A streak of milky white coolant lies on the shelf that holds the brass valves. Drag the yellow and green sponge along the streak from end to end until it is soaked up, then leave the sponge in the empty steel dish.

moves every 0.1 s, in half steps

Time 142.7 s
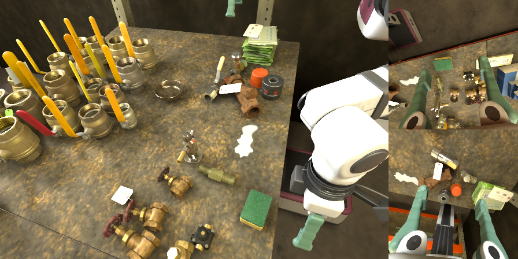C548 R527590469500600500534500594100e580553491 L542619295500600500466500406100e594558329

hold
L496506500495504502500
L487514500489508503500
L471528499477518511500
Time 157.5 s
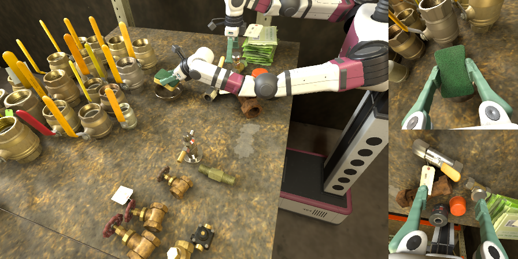C548 R527635469500600500534500594100e581597491 L456649457426558535543500590049e548629407

hold
L500512500
L501524498
L501540498
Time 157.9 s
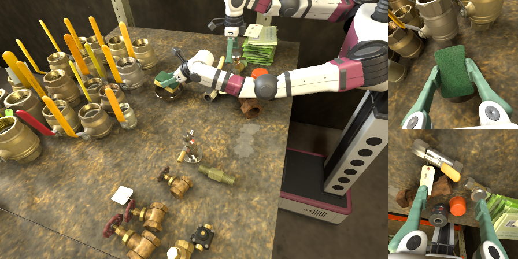C548 R527635469500600500534500594100e581598491 L456653457426558536543500590049e549630407

L500550500
L500544500
L498532499
L500524500
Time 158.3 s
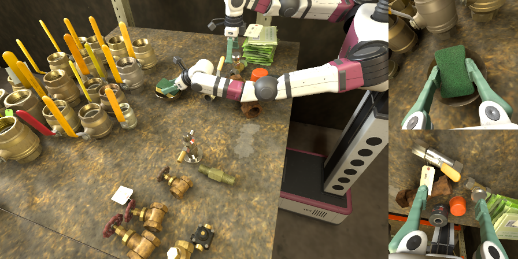C548 R527635469500600500534500594100e581598491 L456662457426558536543500590049e550633408

L502518501
L503512499
L501506498500500500500
hold
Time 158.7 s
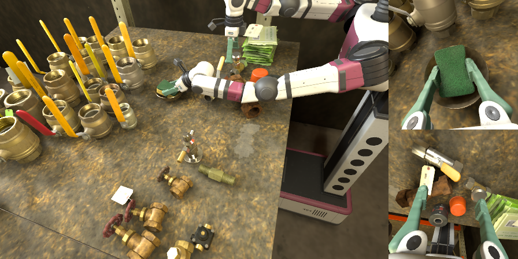C548 R527635469500600500534500594100e581598491 L456664457426557536543500590049e550633408

L500502500
L500502500500500500523
hold
hold
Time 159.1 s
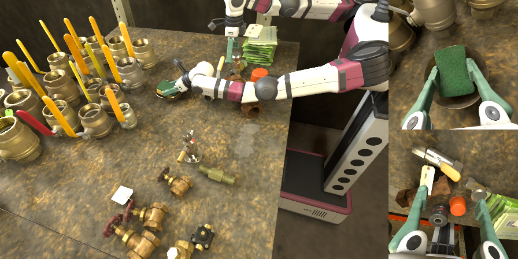C548 R527635469500600500534500594100e581598491 L456664457426557536543500590055e550633408

hold
hold
hold
L502496501
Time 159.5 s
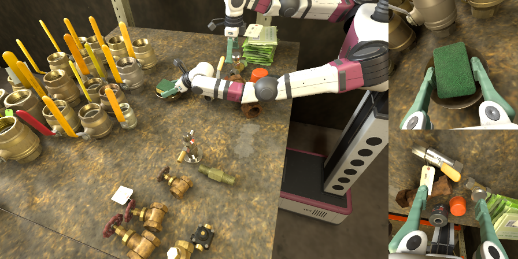C548 R527635469500600500534500594100e581598491 L456664456426558536543500590072e550633408

L504482500
L509466496500500500528
L515444492
L522430487
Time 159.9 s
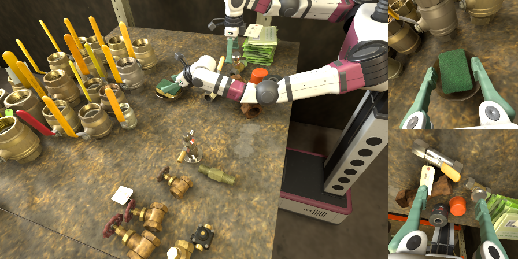C548 R527635469500600500534500594100e581598491 L458657456426557536543500590073e550635406

L533420483
L540420482
L533440483500500500500
L522462489
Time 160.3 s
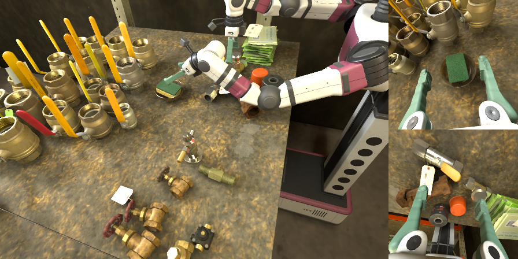C548 R527635469500600500534500594100e581598491 L466641452426557535543500590100e550636400

L511482497
L503496499
hold
hold
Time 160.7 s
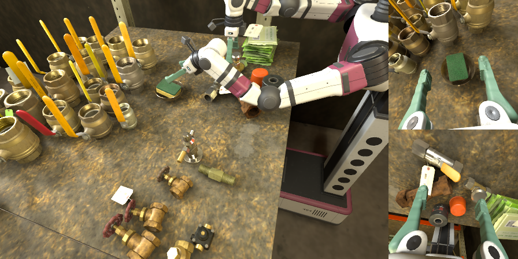C548 R527635469500600500534500594100e581598491 L467639451426557536543500590100e550635399

hold
hold
hold
hold
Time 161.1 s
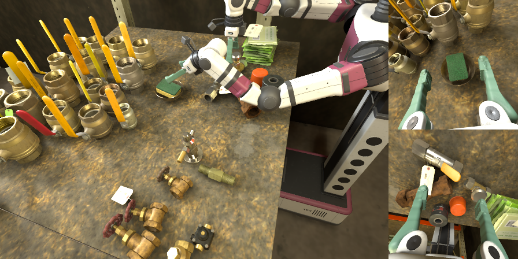C548 R527635469500600500534500594100e581598491 L467639451426557536543500590100e550635399

hold
hold
hold
hold
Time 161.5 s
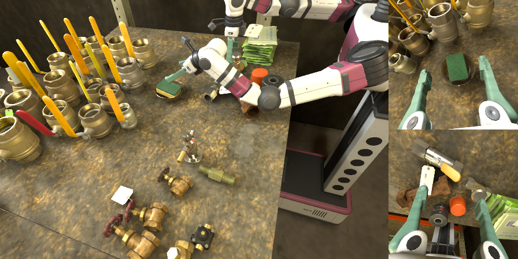C548 R527635469500600500534500594100e581598491 L467639451426557536543500590100e550635399

hold
hold
hold
